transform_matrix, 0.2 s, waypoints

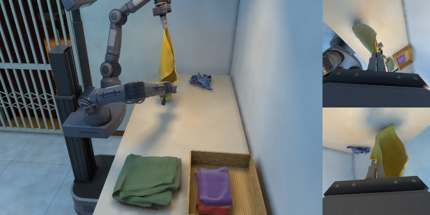R 467 129 167, 10 89 -45, -99 12 0, 3. L 427 221 540, 22 -25 -94, 78 -54 32, 2. Base. Camera 586 -1425 973, -10 85 -52, 99 11 -1
right matrix: -0.053 -0.993 0.103 0.467 -0.445 0.116 0.888 0.129 -0.894 0.001 -0.448 0.167; gripper: 0.003
left matrix: 0.587 0.779 0.219 0.427 0.806 -0.537 -0.251 0.221 -0.078 0.323 -0.943 0.540; gripper: 0.002
base: 0.000 0.000 0.000

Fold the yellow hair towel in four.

right matrix: -0.046 -0.995 0.087 0.457 -0.499 0.098 0.861 0.087 -0.865 -0.004 -0.501 0.207; gripper: 0.000
left matrix: 0.734 0.636 0.239 0.427 0.674 -0.726 -0.137 0.219 0.086 0.261 -0.961 0.533
